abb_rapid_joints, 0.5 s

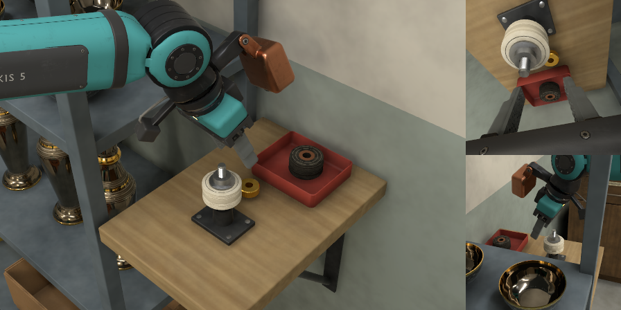R joints 16 -5 105 3 55 -13, 674 -173 120, 41 -8 -91, 9 99 -5, 53. Camera 160 -681 708, 54 54 -64, 70 -71 -1
MoveAbsJ [16.5,-4.9,105.0,2.6,55.2,-12.8], vmax, fine, tool0;
g_MoveTo 52.5;

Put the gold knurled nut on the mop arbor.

MoveAbsJ [14.3,7.3,95.9,0.2,75.5,-18.6], vmax, fine, tool0;
g_MoveTo 55.5;
